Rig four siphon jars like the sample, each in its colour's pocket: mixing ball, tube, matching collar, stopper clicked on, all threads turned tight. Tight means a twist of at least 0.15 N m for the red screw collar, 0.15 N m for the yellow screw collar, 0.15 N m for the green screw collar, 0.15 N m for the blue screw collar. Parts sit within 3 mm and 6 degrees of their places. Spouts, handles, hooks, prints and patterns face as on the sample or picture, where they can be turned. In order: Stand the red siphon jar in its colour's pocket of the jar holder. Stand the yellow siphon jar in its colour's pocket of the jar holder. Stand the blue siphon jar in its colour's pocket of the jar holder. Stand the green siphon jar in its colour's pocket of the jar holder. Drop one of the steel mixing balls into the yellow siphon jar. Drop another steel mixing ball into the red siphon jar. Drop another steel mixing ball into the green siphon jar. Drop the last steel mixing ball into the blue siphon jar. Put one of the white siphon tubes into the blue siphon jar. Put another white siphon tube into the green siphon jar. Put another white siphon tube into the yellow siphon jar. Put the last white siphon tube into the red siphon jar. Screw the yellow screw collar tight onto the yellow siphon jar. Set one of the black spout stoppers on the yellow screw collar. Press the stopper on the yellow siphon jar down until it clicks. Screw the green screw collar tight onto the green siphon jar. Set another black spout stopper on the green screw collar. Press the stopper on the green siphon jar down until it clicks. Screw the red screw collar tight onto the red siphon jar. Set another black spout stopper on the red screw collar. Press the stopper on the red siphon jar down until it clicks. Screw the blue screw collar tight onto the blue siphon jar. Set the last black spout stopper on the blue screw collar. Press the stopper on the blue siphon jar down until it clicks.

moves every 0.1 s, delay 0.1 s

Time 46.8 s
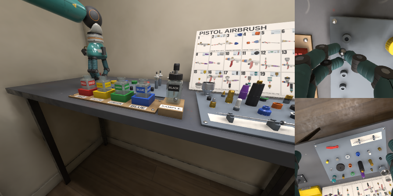C520 R564468265499600501418499557126t500425646i512574647m488574647e617424214 L452520368500600500538500592002t500509646i512487648m488493646e399448317 E534520

L538487465
L539487464
L540487465
L540488465
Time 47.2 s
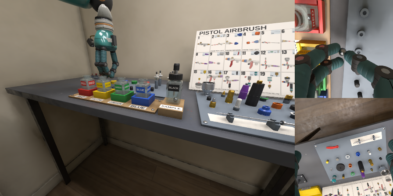C520 R564468265499600501418499557126t500425646i512574647m488574647e617424214 L469514352500600500538500592002t500509646i512487648m488493646e402447320 E534520

L539488465e524495517
L539487464e529493518
L539488465e533491518
L539492466
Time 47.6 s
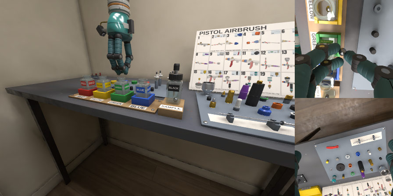C520 R564468265499600501418499557126t500425646i512574647m488574647e617424214 L487508336500600500538500592002t500509646i512487648m488493646e412445327 E534520

L536496468
L525505477500500500500
L514513487
L505510495
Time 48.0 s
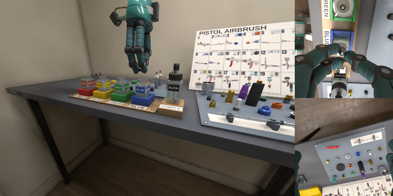C520 R564468265499600501418499557126t500425646i512574647m488574647e617424215 L502508322500600500538500592002t500509646i512487648m488493646e429443335 E534520

L501504499
hold
hold
L500499501t500498499i500505498
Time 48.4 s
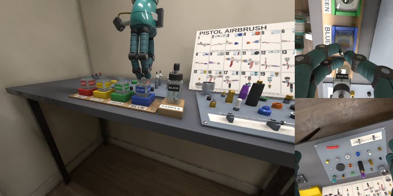C520 R564468265499600501418499557126t500425646i512574647m488574647e617424214 L503510321500600500538500592002t500509646i512487648m488493646e429443335 E534520

Lt500499500i500502500
L500499500t500501500i500499500m500499500
Lt500502500i500498500m500497500
Lt500503499i500497499m500496500
